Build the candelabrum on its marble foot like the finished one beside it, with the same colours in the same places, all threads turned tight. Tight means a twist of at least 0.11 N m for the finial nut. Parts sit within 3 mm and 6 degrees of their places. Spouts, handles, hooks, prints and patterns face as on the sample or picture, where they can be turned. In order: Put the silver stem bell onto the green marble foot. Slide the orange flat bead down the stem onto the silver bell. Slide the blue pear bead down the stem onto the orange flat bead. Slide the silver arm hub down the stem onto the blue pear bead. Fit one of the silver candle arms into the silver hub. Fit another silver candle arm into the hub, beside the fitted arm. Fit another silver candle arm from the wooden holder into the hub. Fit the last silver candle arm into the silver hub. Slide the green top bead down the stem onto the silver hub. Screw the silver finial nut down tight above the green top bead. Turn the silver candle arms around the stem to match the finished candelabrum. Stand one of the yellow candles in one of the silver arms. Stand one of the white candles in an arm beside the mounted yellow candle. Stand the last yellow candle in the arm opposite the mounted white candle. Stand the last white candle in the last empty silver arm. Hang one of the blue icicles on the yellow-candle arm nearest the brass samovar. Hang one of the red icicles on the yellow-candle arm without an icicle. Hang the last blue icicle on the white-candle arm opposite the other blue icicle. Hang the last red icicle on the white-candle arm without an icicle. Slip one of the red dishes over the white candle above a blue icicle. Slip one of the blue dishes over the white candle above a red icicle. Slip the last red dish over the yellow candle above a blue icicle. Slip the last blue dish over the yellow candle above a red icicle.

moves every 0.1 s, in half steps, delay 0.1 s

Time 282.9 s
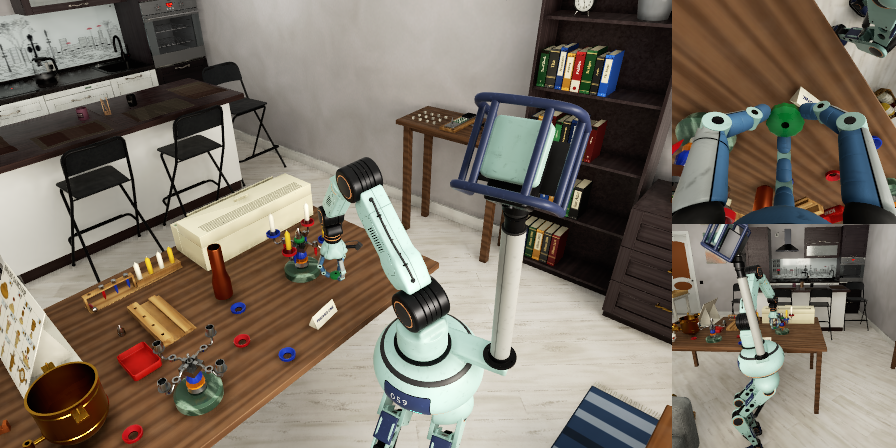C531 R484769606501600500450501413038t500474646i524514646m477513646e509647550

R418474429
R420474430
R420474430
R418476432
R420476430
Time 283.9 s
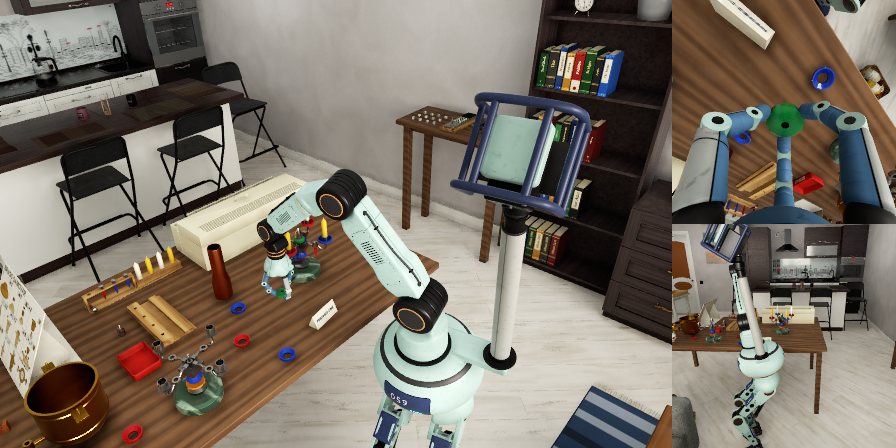C531 R438755566501600501450501413038t500474646i524514646m477513646e495644522

R418476429
R421476429
R421476429
R420476430
R418476429
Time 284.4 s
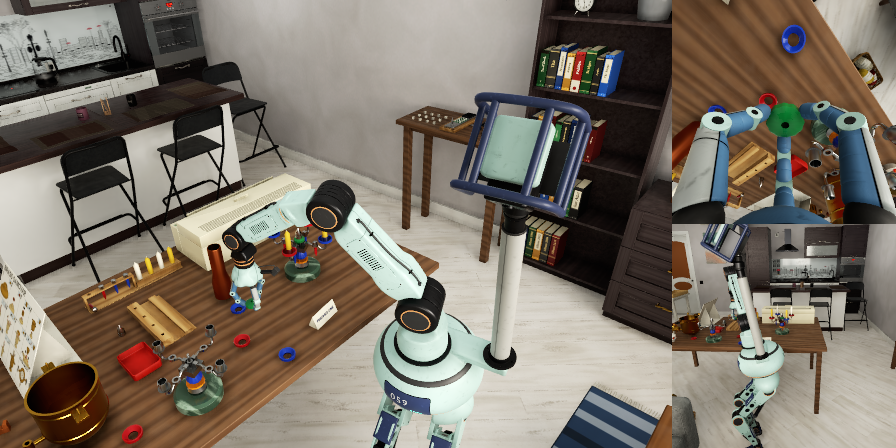C531 R419749548501600501450501413038t500474646i524514646m477513646e490647516

R420476430
R420476430
R420478430
R421476429
R421476429
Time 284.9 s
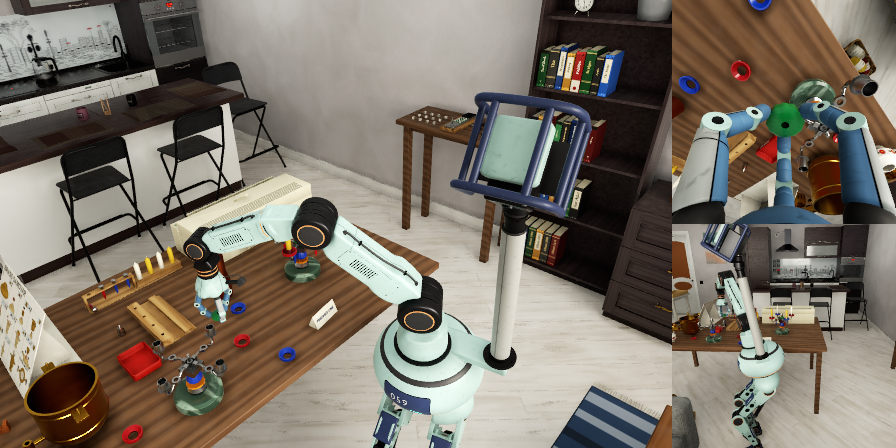C531 R397743529501600501450501413038t500474646i524514646m477513646e479656510

R418476429
R421482432
R429506438
R441532450
R464542471
